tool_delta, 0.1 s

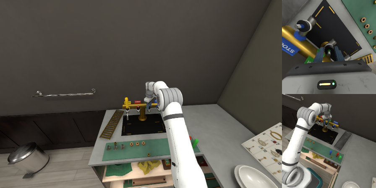R 76 579 695, 0 100 0, -56 0 -83, 37. Base. Camera 806, 0 53 85, 100 0 0

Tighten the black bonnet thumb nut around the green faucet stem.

R500501501500500460500 B500500500
